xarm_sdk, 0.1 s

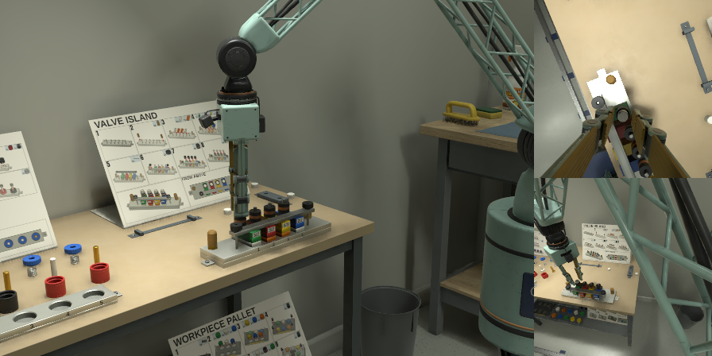R 305 -725 114, 0 -1 -100, -91 -41 0, 38. Base. Camera 1758 -305 621, -93 -23 -28, -23 97 -2
arm.set_servo_cartesian([305.1, -724.7, 113.8, 180.0, -0.4, -65.8])
arm.set_gripper_position(182)
base.move(0.0, 0.0, 0.0)

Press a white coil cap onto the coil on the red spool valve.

arm.set_servo_cartesian([304.6, -724.7, 116.2, 179.9, -0.3, -65.8])
